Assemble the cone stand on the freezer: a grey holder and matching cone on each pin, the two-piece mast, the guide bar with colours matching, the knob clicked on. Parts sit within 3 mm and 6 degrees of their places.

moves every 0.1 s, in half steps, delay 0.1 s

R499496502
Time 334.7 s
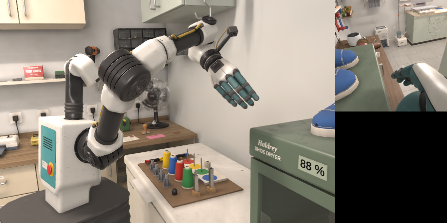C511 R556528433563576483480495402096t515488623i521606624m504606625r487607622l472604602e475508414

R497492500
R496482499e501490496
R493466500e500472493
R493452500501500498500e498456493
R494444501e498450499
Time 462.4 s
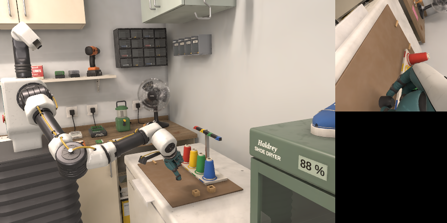C511 R508618520542590509479499598007t515530624i516562625m506544567r490540560l479540553e421577463

R548438576498508499500m500500497r500501498l500501499
R549438574498508499500
R548438573500510500500m500501498r499501498l500501499
R546438572501510498500
R546436572499508497500
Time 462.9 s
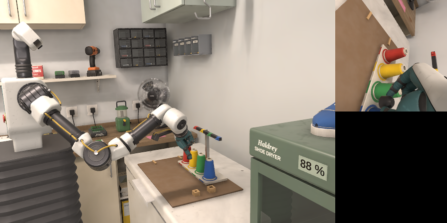C511 R521603539541591506487499599007t515530624i516562625m506544564r490542557l478541552e434584490

R546438572498508499500
R546438572500508500500
R548438573501508498500
R547438570499508497500
R545438570499510497500
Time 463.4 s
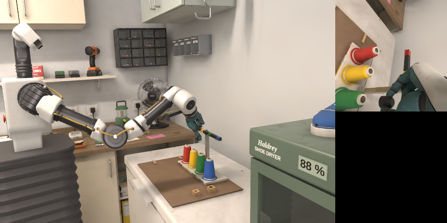C511 R534588557542591503494499600008t515530624i516562625m506544563r490542556l478541551e445574517

R545438570500510500500
R537456557
R523482540499504497500
R509506518
R502506505501502498500
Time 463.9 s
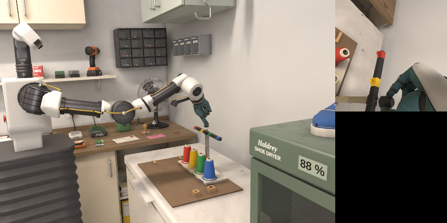C511 R544579572542591500500500600008t515530624i516562625m506544563r490542556l478541551e451553535

hold
hold
hold
hold
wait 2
R494496499t503518494m500501499r500501499l500501500
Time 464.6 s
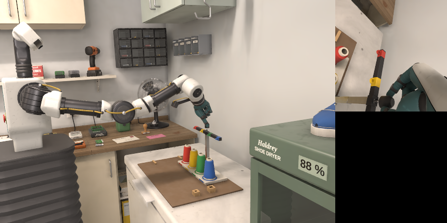C511 R544579572542591500500500600008t515530624i516562625m506544563r490542556l478541551e451552536

hold
hold
hold
hold
R496498503
R496502503
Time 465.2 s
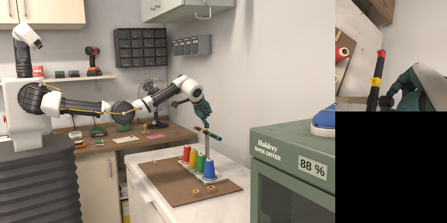C511 R544579572542591500500500600008t516531624i516562625m506545563r490543556l478542551e451553535

R495506502501500498500
R495508502
R496506500499500497500
R496506500
R496506500501500498500
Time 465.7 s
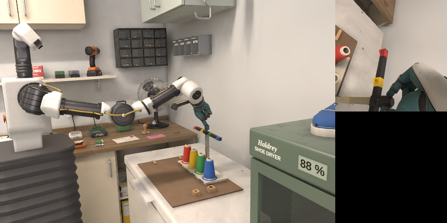C511 R544582572544590500500500600008t516531624i516562625m506545563r490543556l478542551e450555535

R496504500501500498500
R496500500
hold
hold
Rt501509498i501492498
Rt500501500i500499500
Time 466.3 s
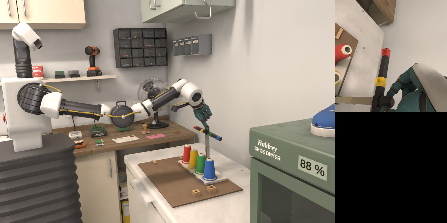C511 R544583572544590500500500600008t516531624i516562625m506545563r490543556l478542551e450557535

Rt500498500i500502500
Rt500496500i500504500
Rt500494500i500506500m500500502r500499502l500499501
Ri499506500m500498507r501497503l501498505
Rt499497500i499503500m500498507r500498506l500499503
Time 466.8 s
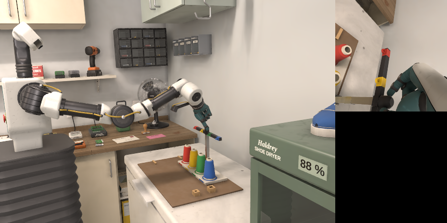C511 R544583572544590500500500600014t516527624i516566626m506545563r490542556l478542551e450557535

Rm500499508r500499504l501498506
Rm500499504
Rm500500503r500500502
Rm500500502r500500502l500500502
Rr500500502
Rr500500502
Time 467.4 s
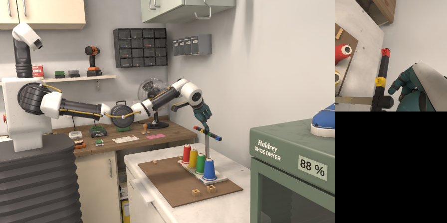C511 R544583572544590500500500600018t515524624i515570626m506543573r490540563l478539559e450557535

Rr500500502
Rr500500502
R496494500
R496482500
R496468498
R494464489
R493470477
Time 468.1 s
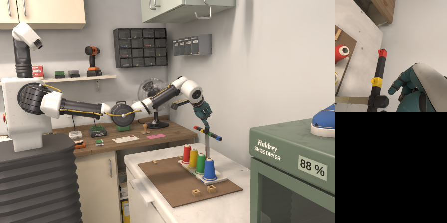C511 R544579572544590500500500600018t515524624i515570626m506543573r490540566l478539559e450556535

R494486471
R495496473
R494500484
hold
hold
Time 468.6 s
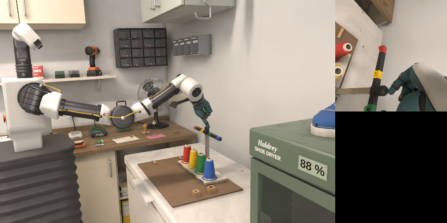C511 R544578566544590500500499600018t515524624i515570626m506543573r490540566l478539559e451557531

hold
hold
hold
R496500500
R496506500
R496508500
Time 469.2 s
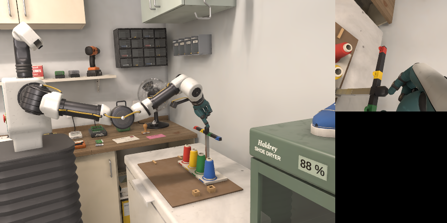C511 R544578566544590500500500600018t515524624i515570626m506543573r490540566l478539559e451557531

R496508500
R497514501
R498518499
R496522498i501500500
R496524498
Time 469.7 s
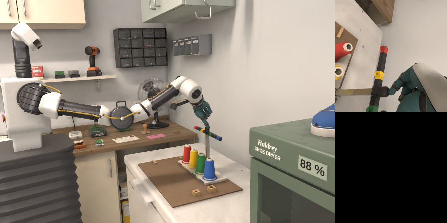C511 R544579566545589501500499600018t515524624i514570625m506543573r490540566l478539559e450558531

R498528499
R498532499
R496538498
R496542498
R496546498i502500501
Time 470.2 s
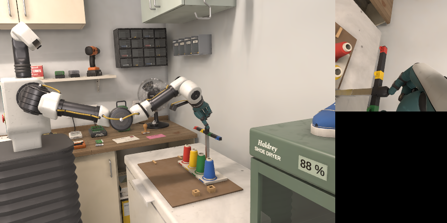C511 R544579566547588503500497600018t515524624i514570625m506543574r490540566l478539559e450559530

R504500502500500500500m500500501
hold
R505502503497500501500
hold
hold
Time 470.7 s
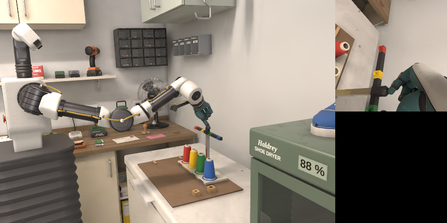C511 R545579566547588504500495600018t515524624i516570626m506543574r490540566l478539559e450559530

hold
hold
hold
R496484500i499500500
R494466499t500498500i500502500
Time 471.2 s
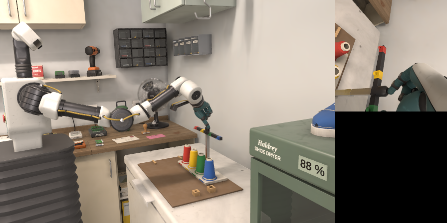C511 R544579566547588503500496600018t515524624i516570626m506543574r490540566l478539559e450559530

R484448488i499502500
R469446472t500495500i500505500
R451462448t500495500i499505500
R437484433t500495500
R429498425t500493500i500506500
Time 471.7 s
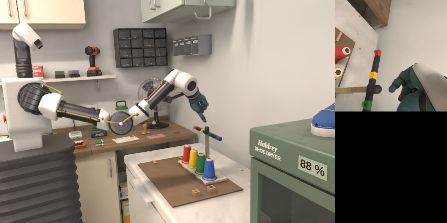C511 R538569559547588503500497600025t515519624i515575626m506543575r490540566l478539559e450562525

R431500426t500496500i500504500
R430500428t500492500i500508500
R433498431t500496500i500504500
R445498448t500493500i500506500
R462498464
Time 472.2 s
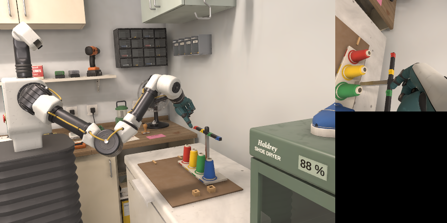C511 R521570540547588502500497600038t515510625i515583626m506543575r490540566l478539559e443575498

R479498484
hold
hold
hold
R498496499
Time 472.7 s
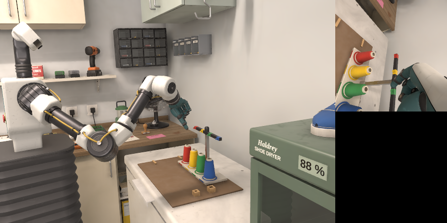C511 R517570537546588503500497600043t515507625i515586626m506543575r490540566l478539559e440575488

hold
hold
R498496499
hold
hold
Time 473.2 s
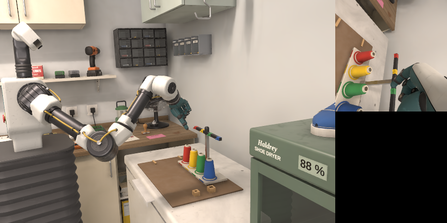C511 R517570536546589503500497600043t515507625i515586626m506543575r490540566l478539559e440574487

hold
hold
hold
hold
hold
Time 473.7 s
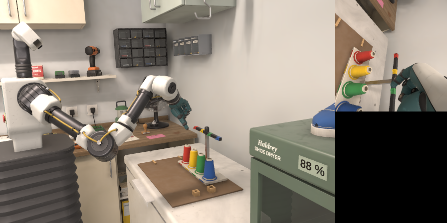C511 R517570536546589503500497600043t515507625i515586626m506543575r490540566l478539559e440574487

hold
